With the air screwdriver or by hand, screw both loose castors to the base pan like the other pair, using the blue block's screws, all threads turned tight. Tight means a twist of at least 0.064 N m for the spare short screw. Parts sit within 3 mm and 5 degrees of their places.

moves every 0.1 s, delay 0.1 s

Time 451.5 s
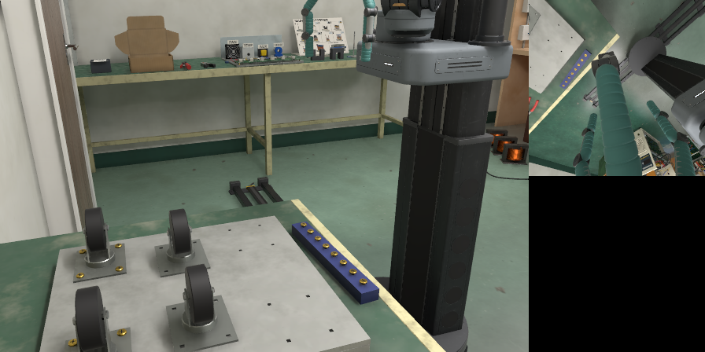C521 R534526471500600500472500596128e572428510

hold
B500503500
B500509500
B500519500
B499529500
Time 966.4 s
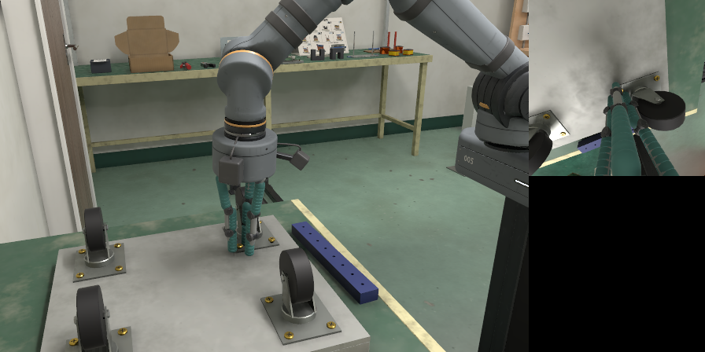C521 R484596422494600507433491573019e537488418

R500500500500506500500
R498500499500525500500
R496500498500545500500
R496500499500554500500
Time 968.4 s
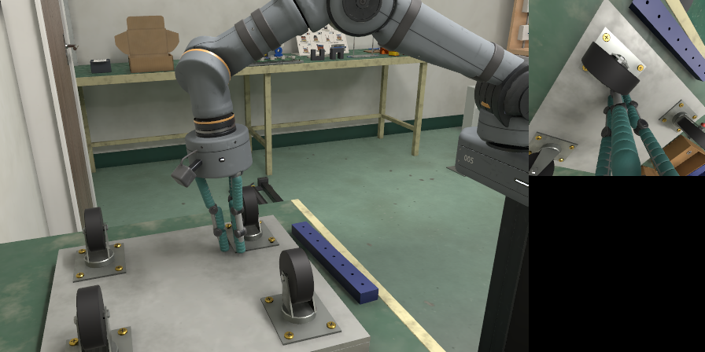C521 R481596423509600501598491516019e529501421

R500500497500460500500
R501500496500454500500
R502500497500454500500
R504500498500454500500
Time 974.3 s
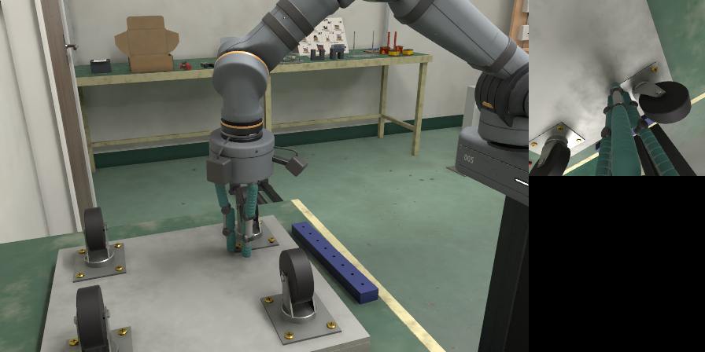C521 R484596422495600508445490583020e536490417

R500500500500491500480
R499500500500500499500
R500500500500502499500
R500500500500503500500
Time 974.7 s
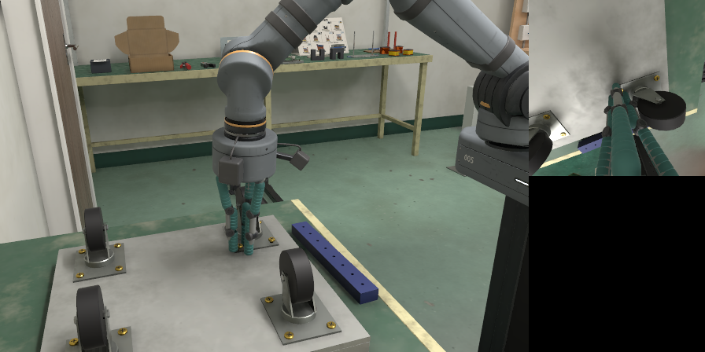C521 R484596422494600507433491573016e537488418

R500500500500507500500
R499500499500525500500
R497500498500545500500
R496500499500554501500
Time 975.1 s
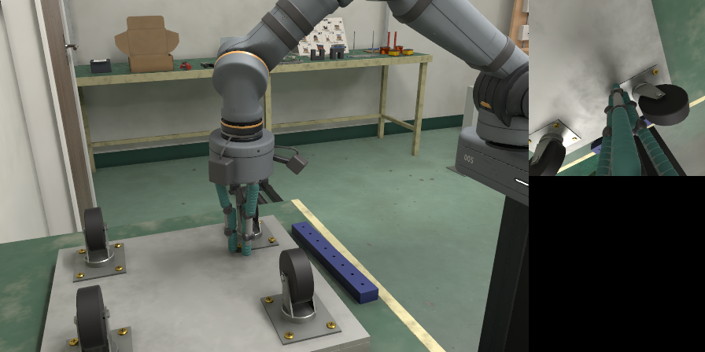C521 R484596422496600509455491589014e536489417

R496500500500556501500
R496500501500556501500
R496500501500556501500
R496500502500556501500e494512505
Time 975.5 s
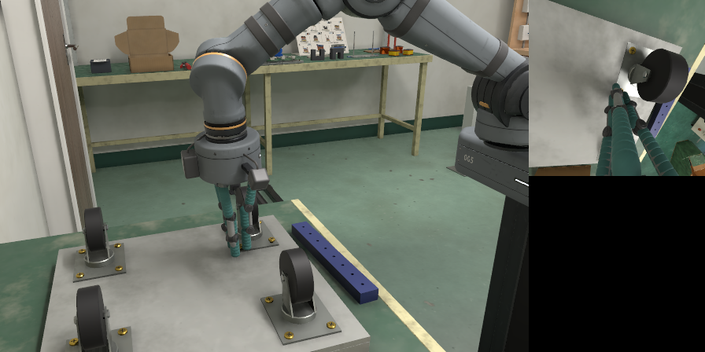C521 R482596422504600509536490593014e532495417

R497500503501556501500e495512505
R498500504501556501500
R498500504501552501500
R499500503501532500500
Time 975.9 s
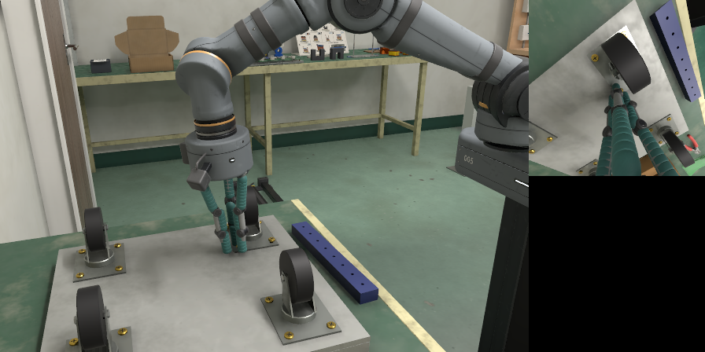C521 R481596423509600503593490535014e529500420

R500500501501511500510
R500500500500502500505
hold
hold
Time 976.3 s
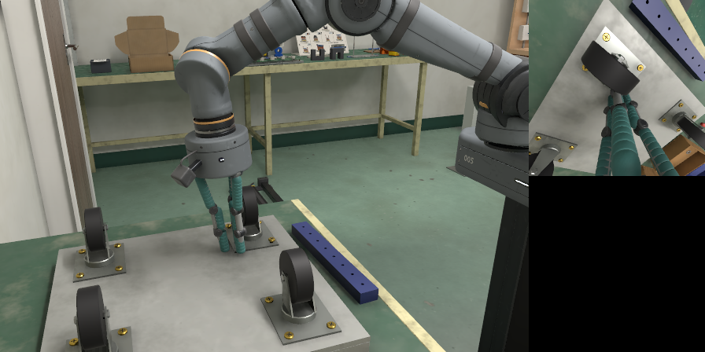C521 R481596423510600501598490516020e528500421

R500500500
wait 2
R500500498500476500500
R500500496500452500500
R502500495500444500500
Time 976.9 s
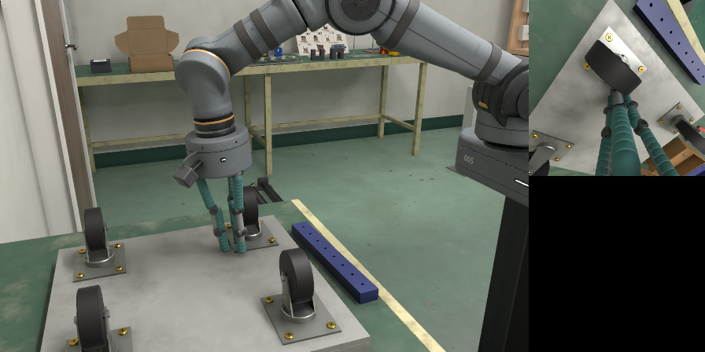C521 R481596423510600501597490521019e528500421

R503500496500443500500e511493490
R504500498500443500500e512491492
R506500498500443500500
R505500500500444500500
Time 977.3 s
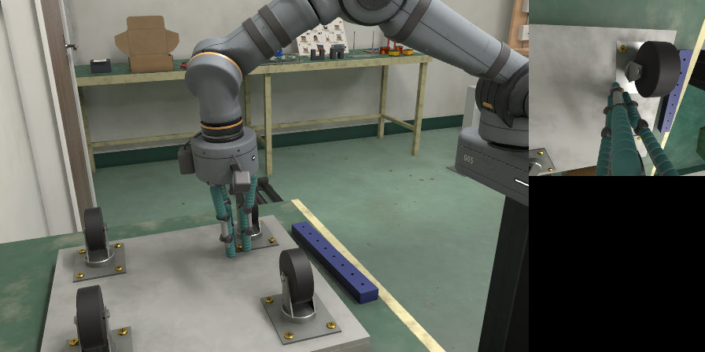C521 R482596421504600509539490592019e532496417

R504500501500444500500
R504500502500443499500
R503500503500447499500
R502500502499468499500
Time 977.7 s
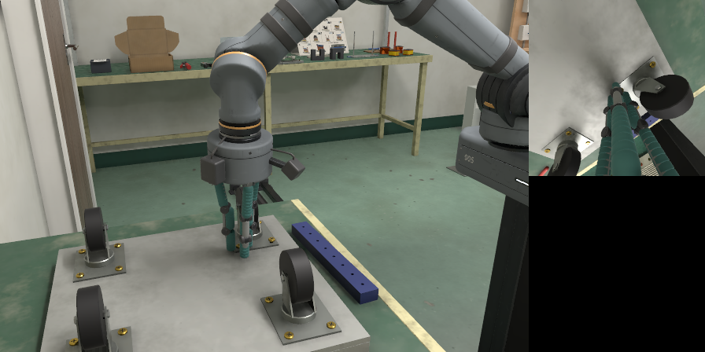C521 R484596421495599509456490589019e536490417

R501500500500490500481
R500500499500500500500
R500500499500502500500
R500500500500503500500
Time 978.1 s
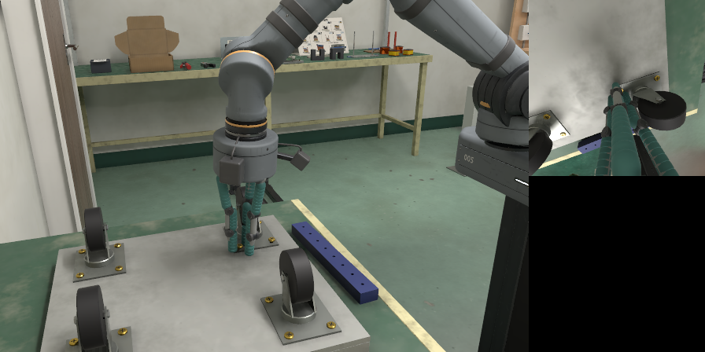C521 R484596422493600507432490573019e537488418

R500500500500507500500
R498500499500525500500
R497500499500545500500
R496500499500554500500
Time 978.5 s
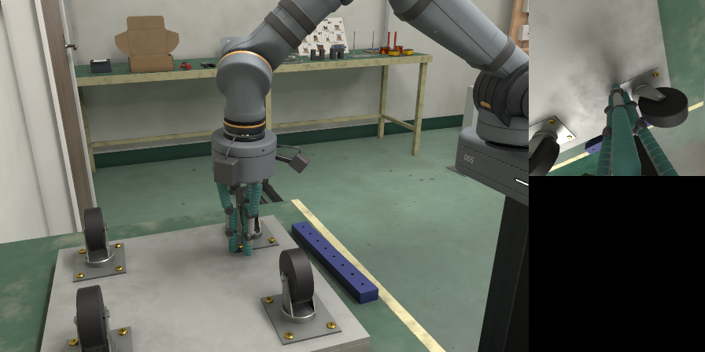C521 R484596422495600508447490584015e536489417

R496500500499556501500
R496500501500556501500
R496500502500556501500e493514503
R496500502500556501500e494514504
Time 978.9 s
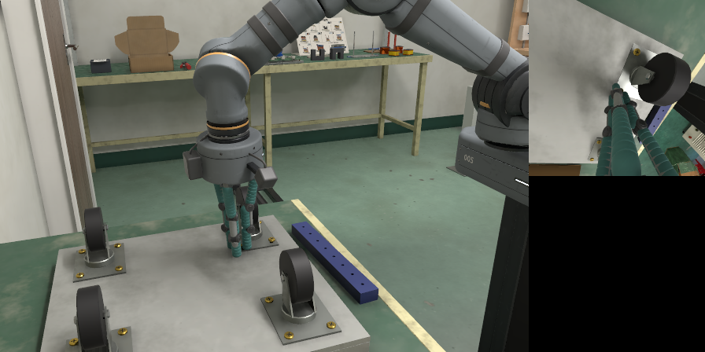C521 R482596422503600509526490596014e532494417

R497500503501556501500e495512505
R497500504501556501500
R498500504501552501500
R499500502501532501500
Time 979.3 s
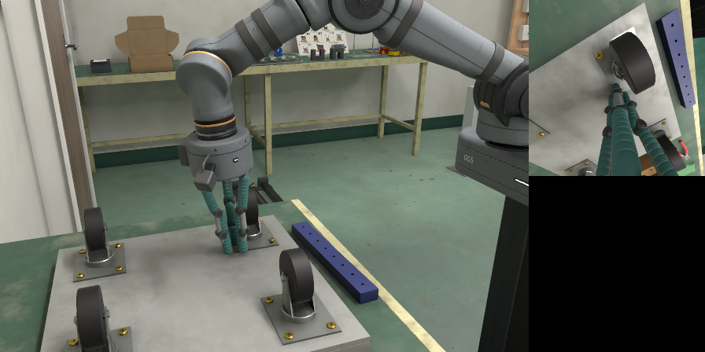C521 R481596423509600504589490544014e529500420

R500500501501511500510
R500500500501502500505
hold
R500500500
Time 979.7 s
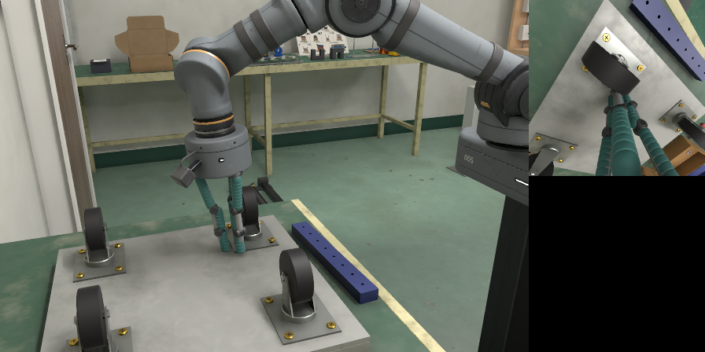C521 R481596423510600501598490516017e528501421

hold
hold
R500500498500476500500
R501500496499452500500
R502500495499443500500
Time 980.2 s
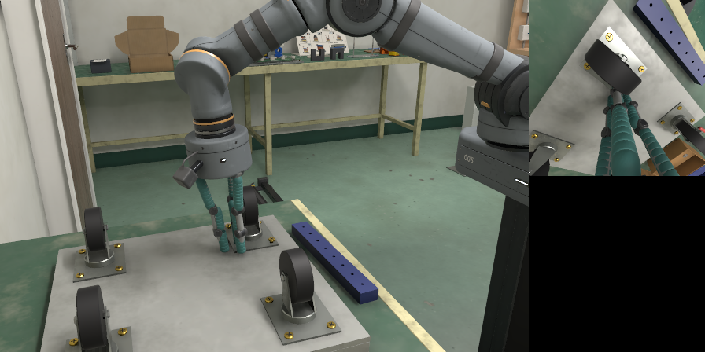C521 R481596423509600503595490530019e528500420

R503500496500443500500
R504500497500444500500
R505500498500444500500
R505500500500443500500e512489497
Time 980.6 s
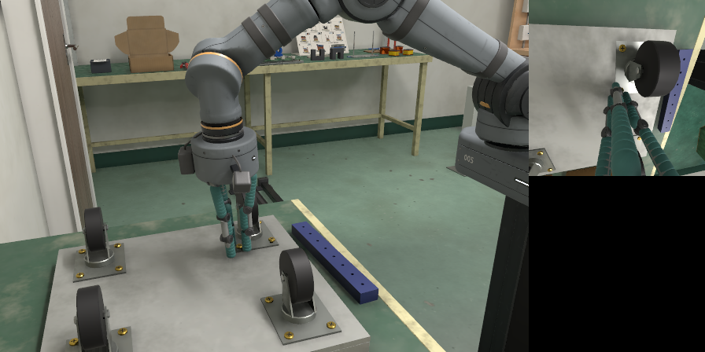C521 R482596421504600509539490591019e531495417

R505500501500443500500
R505500502500444499500
R503500504500448499500
R501500502500468499500
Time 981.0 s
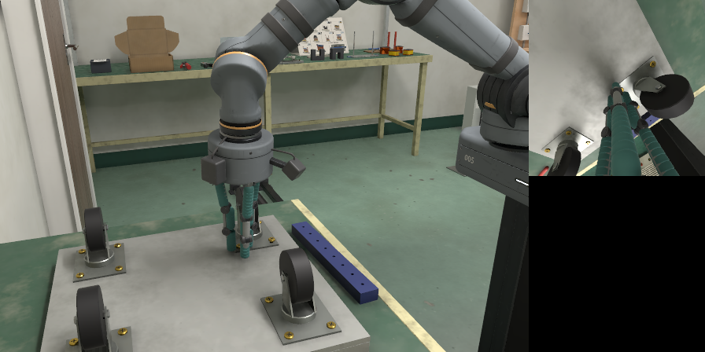C521 R484596421495599509456490589019e536490417

R501500500500489499480
R500500499500500500500
R500500500500503500500
hold
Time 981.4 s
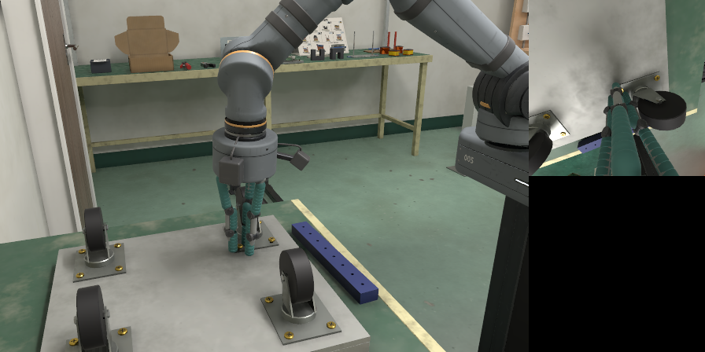C521 R484596422494600507433490573016e537488418

R500500500500506500500
R498500499500525500500
R497500499500545500500
R496500499500554500500
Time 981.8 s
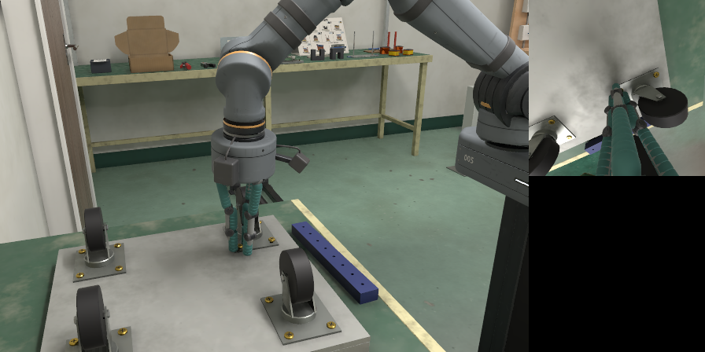C521 R484596422495600508447490584015e536489417

R496500500500556501500
R496500501500556501500
R496500503500556501500e493513504
R497500504500556501500e494513505
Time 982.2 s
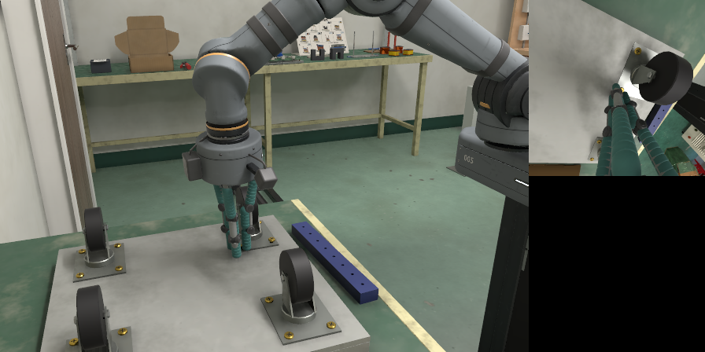C521 R482596421503600509526490596014e532495417

R498500505501556501500e495511506
R499500505501556501500e495508507
R500500505501553500500e498507507
R501500504501533500500e500505504
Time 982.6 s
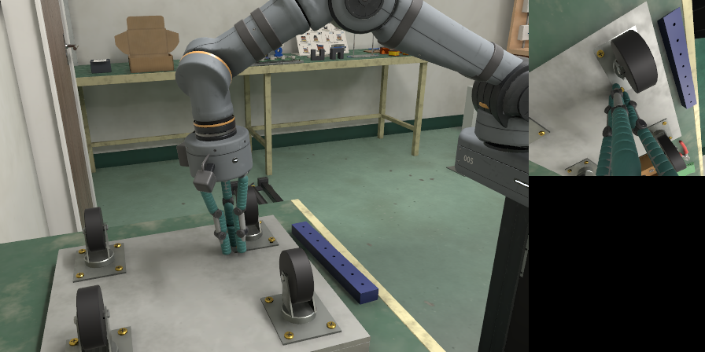C521 R480596422509600504589491544014e529500420

hold
R502500501500502500500
hold
hold
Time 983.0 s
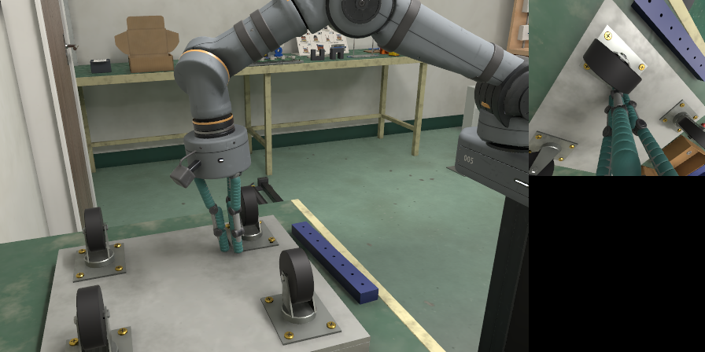C521 R480596423509600501598491516014e529501421

hold
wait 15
R502500499500483499510
R502500497500466499506
R503500497500456500500
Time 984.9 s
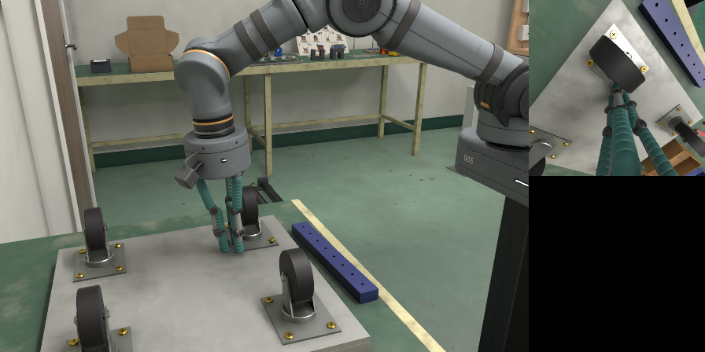C521 R480596423509600502596491525014e528501420

R503500497500452500500
R503500496500451500500
R504500498500452500500
R505500498500452500500
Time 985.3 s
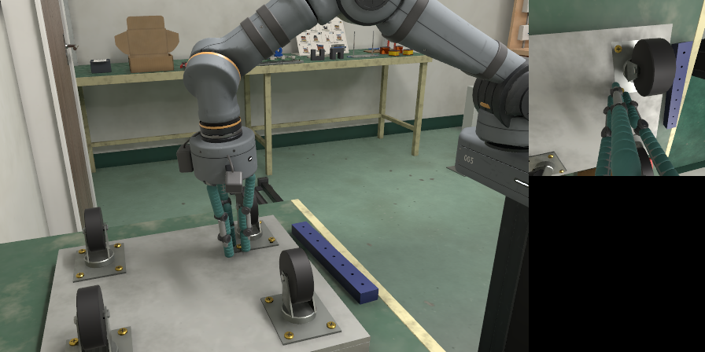C521 R481596421504600508550491586020e531497418

R504500499500451500500
R504500500500451499500
R504500502500452499500e509491501
R503500503500452500500
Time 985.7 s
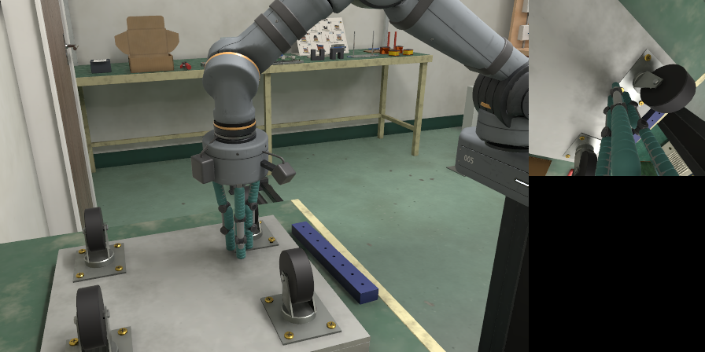C521 R483596421498600509478491597020e534492417

R503500503500455500500
R502500502500472500500
R500500500500491499480
R500500500500500499500
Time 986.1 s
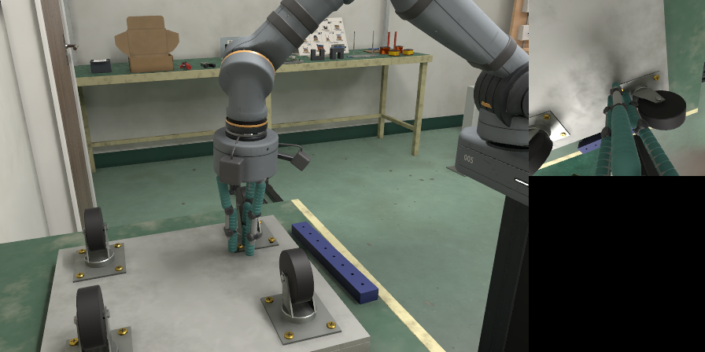C521 R484596422493600507432490573019e537488418

R500500500500502500500
R500500500500503500500
R500500500500506500500
R498500499500525500500
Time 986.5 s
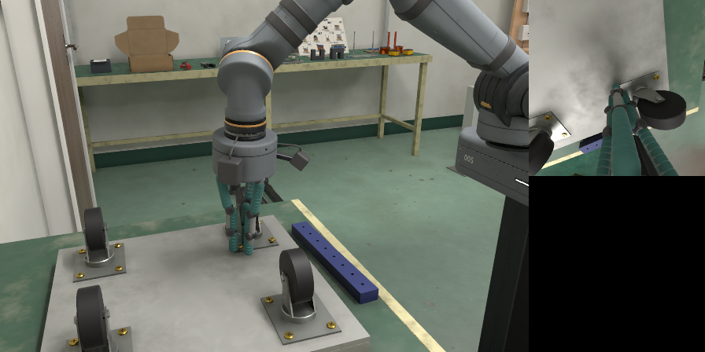C521 R484596422494600507435490575015e537488418

R497500498500545500500
R496500499500554500500
R496500499500556501500
R496500501500556501500
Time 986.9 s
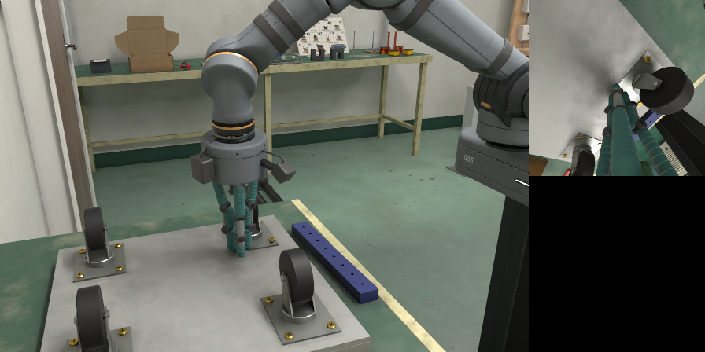C521 R483596421501600510495490599014e534492417

R496500501500556501500
R496500502500556501500e494515504
R497500503501556501500e495512505
R498500504501556501500
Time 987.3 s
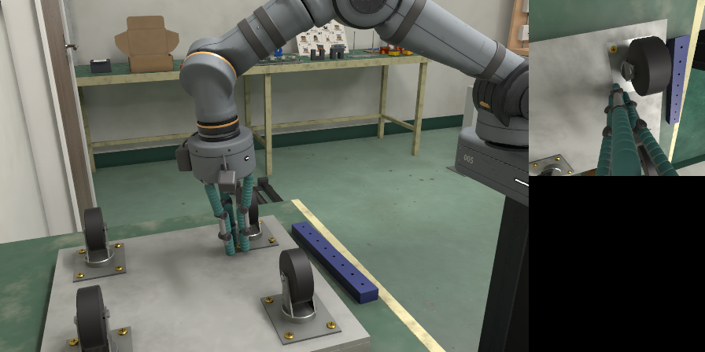C521 R481596422508600506571490570014e530498418

R498500504501552501500
R499500502501532501500
R500500501501511501510
R500500500501502500505
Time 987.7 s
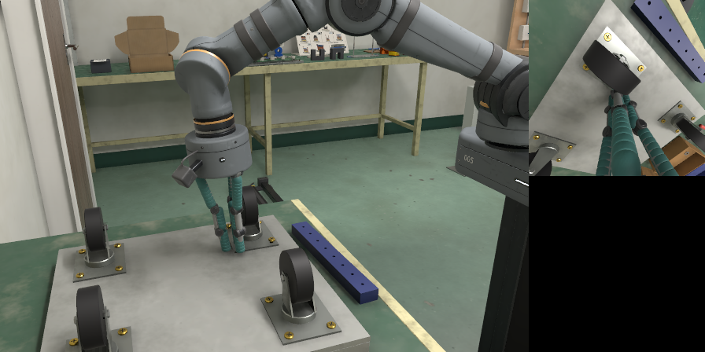C521 R481596423509600501598490518014e528501421

hold
R499500500500500500500
hold
hold
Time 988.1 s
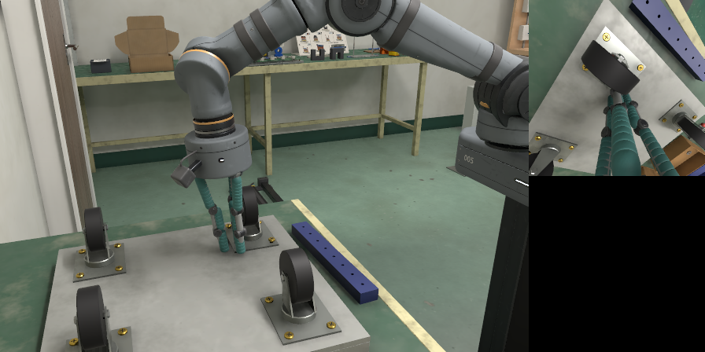C521 R481596423509600501598490516019e528501421

hold
R500500498500476500500
R501500496500452500500
R503500495500444500500
R503500496500443500500e509492491
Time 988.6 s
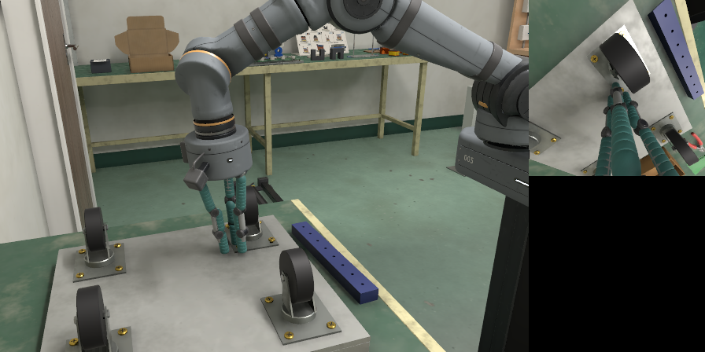C521 R481596423508600505586490549020e529499419

R504500497500443500500
R505500498500443500500
R505500500500444500500
R505500501500444499500
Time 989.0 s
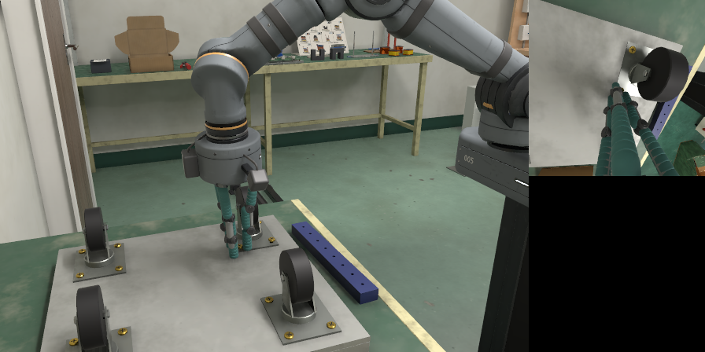C521 R482596421501600509518490598020e533494416

R504500502500443499500
R503500503500447500500
R502500502499468500500
R501500501500490499481
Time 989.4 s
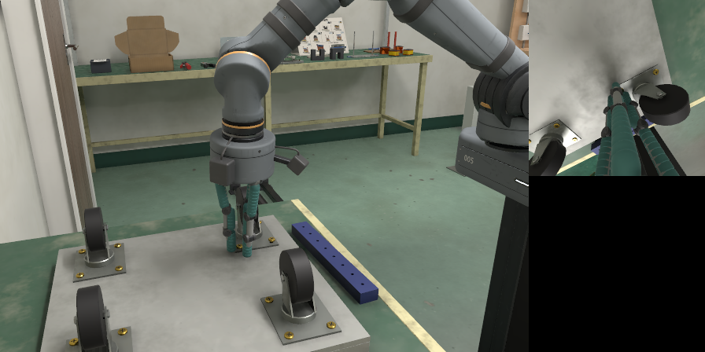C521 R484596422494599508439490579019e537488418

R500500500500500499500
R500500499500503500500
R500500500500503500500
R500500500500506500500
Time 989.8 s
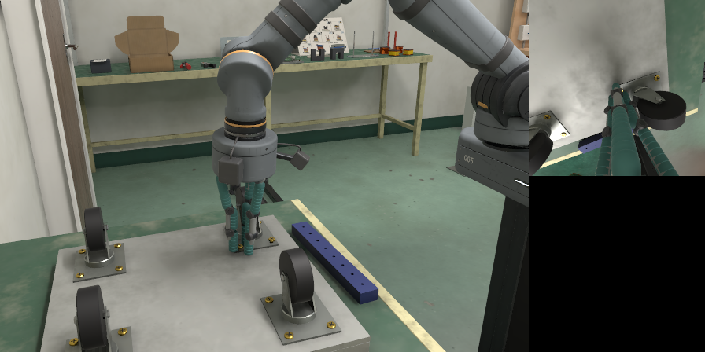C521 R484596422494600507433490574015e537488418

R498500499500525500500
R497500498500545500500
R496500498500554500500e494515495
R496500499500556501500
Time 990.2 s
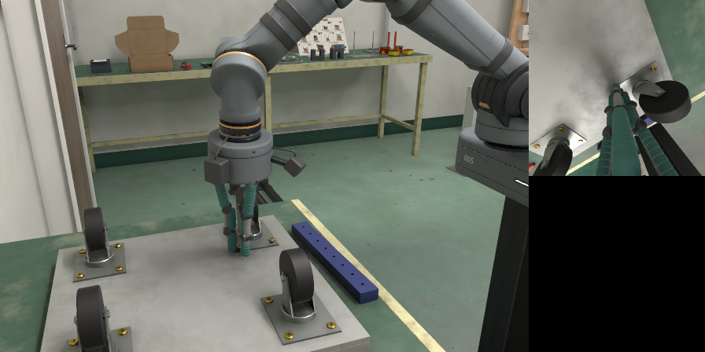C521 R484596422497600509464490593014e535490417

R496500500500556501500
R496500501500556501500
R496500502500556501500
R496500503501556501500
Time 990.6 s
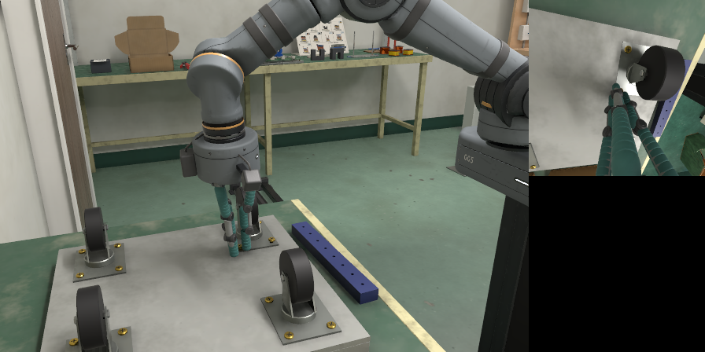C521 R482596422505600508546490588014e531497417

R498500504501556501500
R499500505501552501500
R501500503500532500500
R502500502500511500510
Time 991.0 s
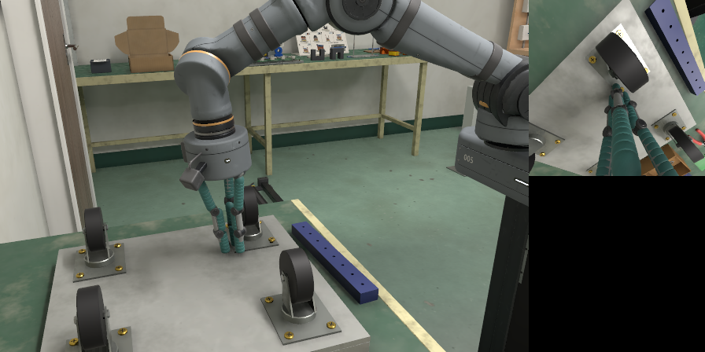C521 R480596423509600502596491526014e528500420

R502500501500502500505
hold
hold
hold
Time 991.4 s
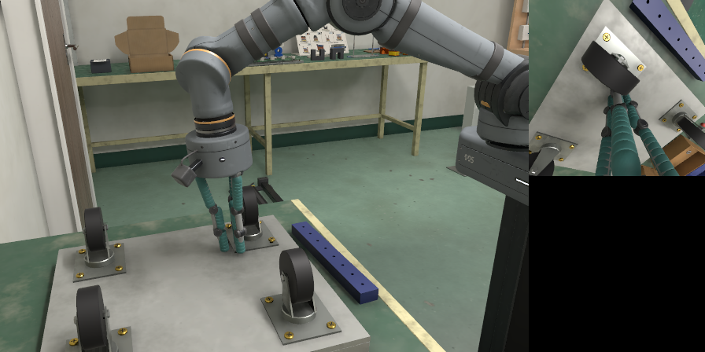C521 R481596423509600501598491516019e528500421

hold
R500500498500476500500
R501500496500452500500e504498491
R502501495500444500500e506496490
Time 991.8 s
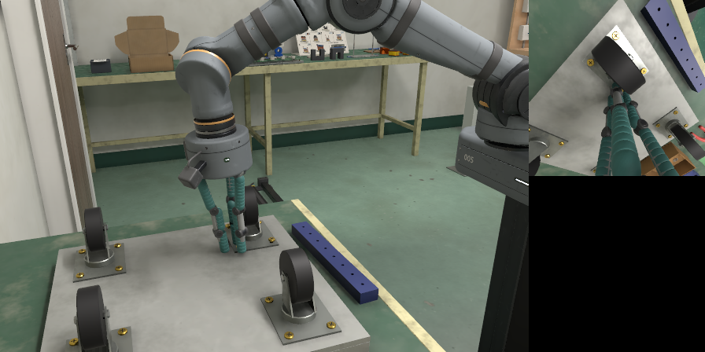C521 R481596423509600503591491540019e528500421

R503500495500443500500
R504500497500443500500
R504500498500443500500
R505500499500443500500
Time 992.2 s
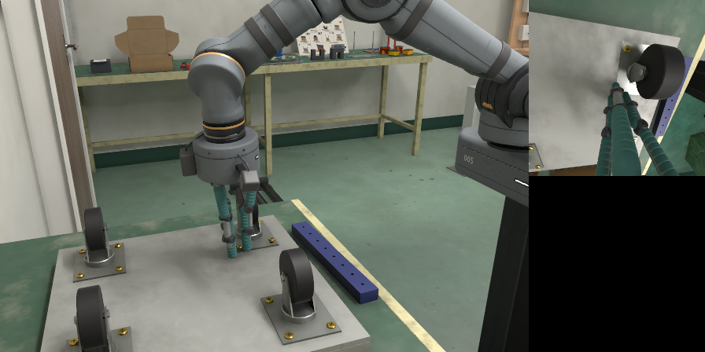C521 R482596421502600509529491595019e532496417

R505500501500444500500
R505500503500444500500
R503500504500448499500
R501500502500468499500
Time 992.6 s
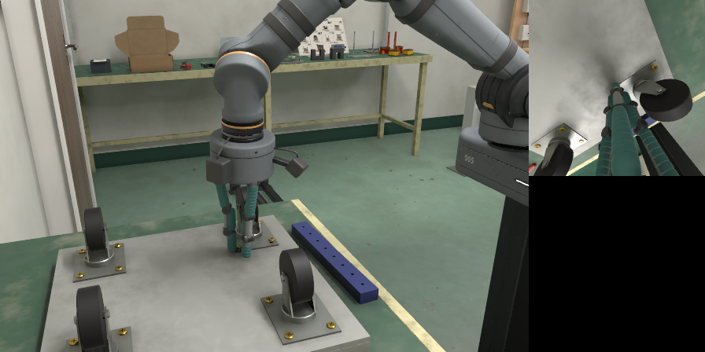C521 R484596422494599508447490584019e536490417

R500501500500489499481
R500500500500500500500
R500500500500503500500
hold
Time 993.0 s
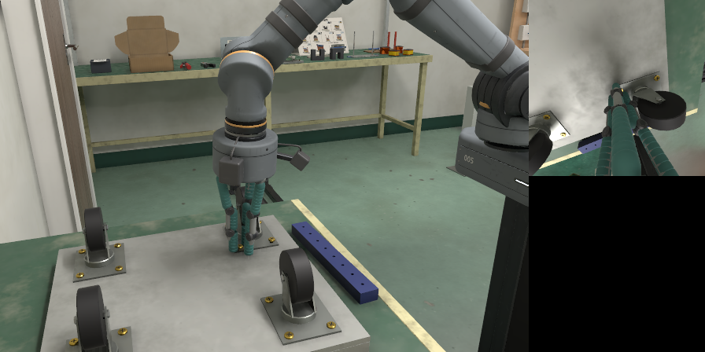C521 R484596422493600507433490573016e537488418

R500500499500506500500
R499500499500525500500
R497500498500545500500
R496500499500554500500
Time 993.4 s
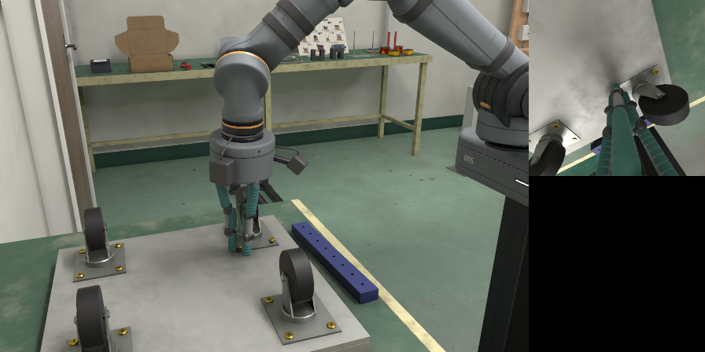C521 R484596422496600509455490589014e536489417

R496500499500556501500e493516497
R496500500500556501500
R496500501500556501500
R496500502500556501500
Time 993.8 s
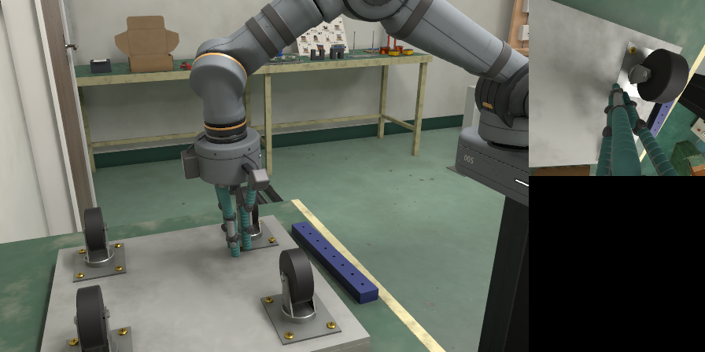C521 R482596422505599509536490593014e532496417

R496500503500556501500
R497500504501556501500
R498500504501552501500
R499500502500533500500
